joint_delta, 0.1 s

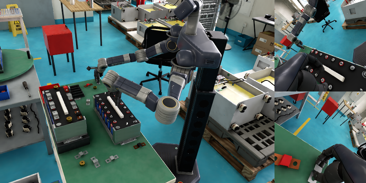R joints 25 58 -69 44 15 -75 87, 648 -330 17, 0 0 -100, 45 -89 0, 15, tips 15 32 125, 24 62 125, 7 61 125, -10 40 65, -22 39 59. L joints 69 85 -83 96 119 -80 -64, 414 230 234, 0 0 -100, 0 100 0, 29, tips 15 -25 125, 24 -69 126, 7 -69 125, -10 -40 66, -22 -39 59. Torso joints 611. Base. Camera 290 1222 962, 1 -83 -55, -100 -5 6

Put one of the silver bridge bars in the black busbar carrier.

R501500500501500500499485t501512496i499495498m499495497r500500497l501500498 L500500500500500500500501t500500500i500500500m500501500r500500500l500500500 B500500500
